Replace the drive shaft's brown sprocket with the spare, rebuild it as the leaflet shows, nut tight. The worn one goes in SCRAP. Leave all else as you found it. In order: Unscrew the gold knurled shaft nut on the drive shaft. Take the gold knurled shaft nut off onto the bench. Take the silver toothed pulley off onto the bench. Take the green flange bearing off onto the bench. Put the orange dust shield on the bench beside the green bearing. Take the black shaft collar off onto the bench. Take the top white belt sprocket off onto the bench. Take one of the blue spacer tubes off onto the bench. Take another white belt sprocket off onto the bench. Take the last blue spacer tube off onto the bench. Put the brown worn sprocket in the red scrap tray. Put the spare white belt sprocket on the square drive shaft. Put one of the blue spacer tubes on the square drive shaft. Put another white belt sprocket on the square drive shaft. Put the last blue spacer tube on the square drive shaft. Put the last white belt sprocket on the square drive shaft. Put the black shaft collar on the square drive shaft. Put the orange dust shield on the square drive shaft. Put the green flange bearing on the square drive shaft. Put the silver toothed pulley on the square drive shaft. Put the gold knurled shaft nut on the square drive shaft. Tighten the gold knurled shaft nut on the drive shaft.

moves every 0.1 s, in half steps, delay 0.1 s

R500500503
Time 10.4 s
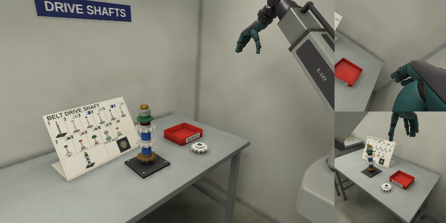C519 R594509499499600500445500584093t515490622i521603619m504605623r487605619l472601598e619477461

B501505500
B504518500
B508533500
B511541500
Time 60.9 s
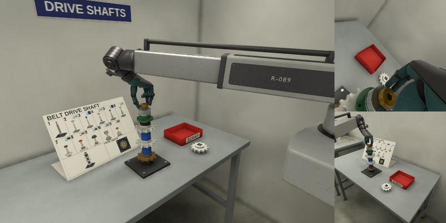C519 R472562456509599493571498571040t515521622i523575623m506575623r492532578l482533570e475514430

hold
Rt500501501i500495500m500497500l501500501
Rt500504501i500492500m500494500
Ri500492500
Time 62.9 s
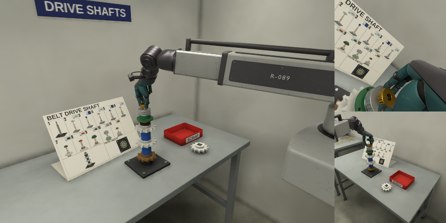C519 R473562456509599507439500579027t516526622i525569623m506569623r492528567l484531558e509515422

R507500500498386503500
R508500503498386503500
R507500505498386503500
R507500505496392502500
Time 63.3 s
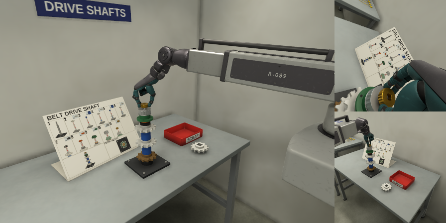C519 R474562456500599511400499508027t516527622i525569623m506569623r492528565l483531556e522514436

R505500506497412500500
R504500505497436500500
R505500503497466500500
hold
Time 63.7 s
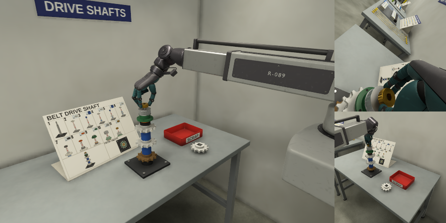C519 R474562456493599509412498452027t516526622i525569623m506569623r492528564l483531556e520514453

R503500502500498500500
hold
hold
R502478501498502499500
R498460496500506500500
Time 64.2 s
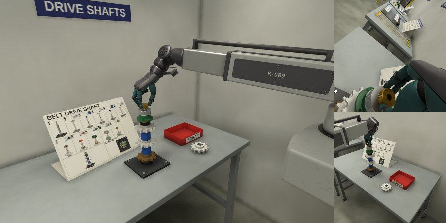C519 R474562456493599509413498451027t516526622i525569623m506569623r492528564l483531556e520515454

R485466472500524500500
R471488445500544500500
R460526425500562500500
R455560414500570500500
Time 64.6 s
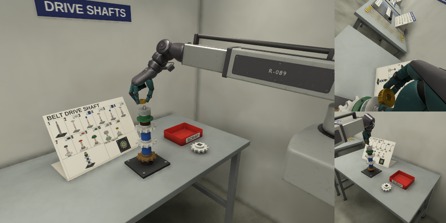C519 R470557450495599509406498466027t516526622i525568623m506569623r492528564l483531556e519510445

R456584417502568501500
R462598426502560501500
R468610438502550501500
R471616448502544501500
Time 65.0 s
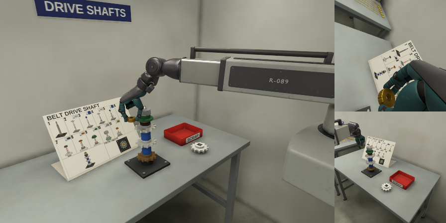C519 R462573433501599510401499514027t516526622i525568623m506568623r492528564l483531556e513524419

R477622457502536501500
R481624464502530501500
R485628472500522500500
R489628480500516500500
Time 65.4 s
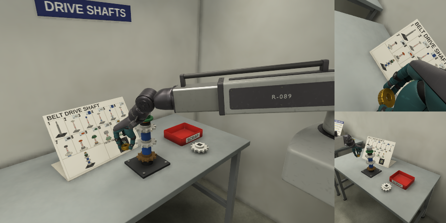C519 R456599423504599510409499541027t516526622i525568623m506568623r492528564l483531556e506545405

R495622487500510500500
R497608493499506502500
R500582497499504502500t504522492r500501498
R501558498
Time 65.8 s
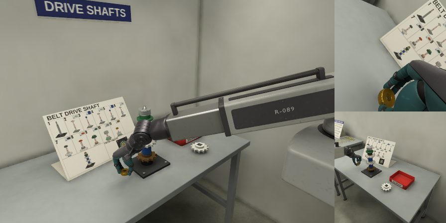C519 R455625420504599510413499549027t516526622i525568623m506568623r492528564l483531556e502567400

R500540500
R502530501
R500514503
R500504503t501523492m500490496
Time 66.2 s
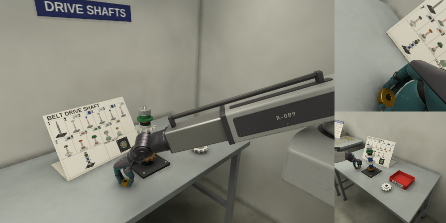C519 R454635419504599510413499550027t518525622i525568623m506568623r492529564l483531556e501576400

hold
hold
Rt500512497i498492498m500495498
Rt501500500i500501500m499500500r500500501
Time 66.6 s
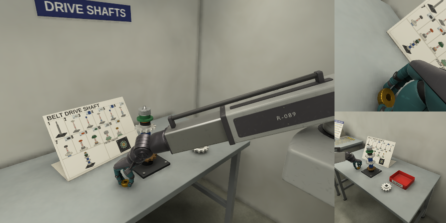C519 R454635419504599509413499550027t517525622i525568623m506568623r492529564l483531556e501576400

Rt500499500m500501500r500500501
Rr500500499
Rt500499500i500499500m501500500r500500499
Rt500498500i500501500m500501500r499500500
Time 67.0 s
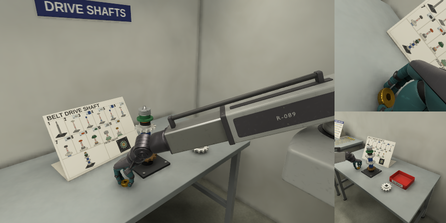C519 R454635419504599509413499550031t517524621i525570623m506570623r493529564l483531556e501576400

Rt500494500i500505499m500505499r500500501l500500501
Rt499490500i499511499m500509499r499501505l500500506
Rt498489501i499511499m500507500r500501506l500500510
Rt497489501i499506500l500499508
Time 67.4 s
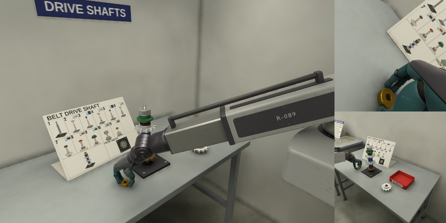C519 R454635419504599510413499550042t517520621i525577623m506576622r492529567l483531559e501576400

Ri499500500r500500506l500501507
Ri499497500r499500505
Rr499500504l500502505
Rt499496500r499501503l500501502
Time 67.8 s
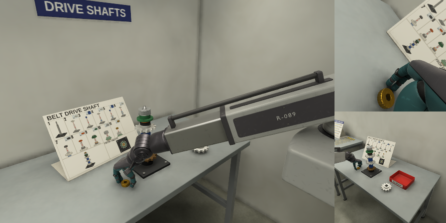C519 R454635419504599509413499550050t515514622i524579623m506579623r492530575l482531567e501576400

Rl500501502
Rt499498501r500501501l500500502
Rt499499501l500500502
Rt499500500
Rt500500499
R502494501t500494500i500506500m500505500
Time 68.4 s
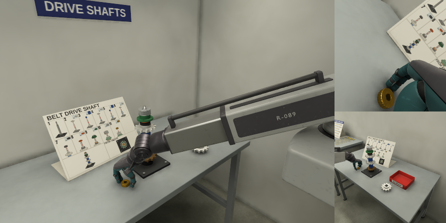C519 R454635419504599509413499550050t514513622i523578623m506579623r491531578l481532570e501576400

R502474501t500490501i500509501m500509500
R502444504i500509501m500510500
R501414506t501497500i500506500
R503394510t501501500
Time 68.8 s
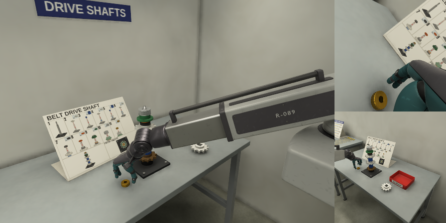C519 R455627420504599510413499550068t514504622i523587623m506587623r491531578l481532570e502571400

R507384515
R511380523t500501500
R514380529497500500500
R518384537
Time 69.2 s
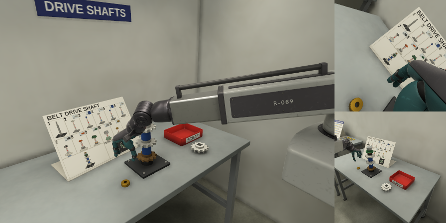C519 R456602423504599509413499549068t515506622i523589623m506589623r491531578l481532570e504551402

R522388545497500500500
R526390553494500501500
R530394561494500501500
R535402569494502501500
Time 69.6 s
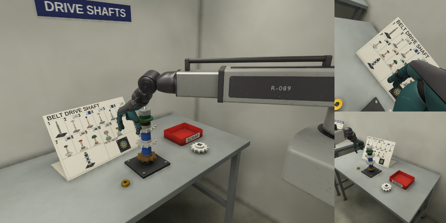C519 R461578432503600506413499549068t515506622i523589623m506589623r491531578l481532570e509530410

R539410577493502503500
R541422581493500503500
R541442581493500503500
R533476570
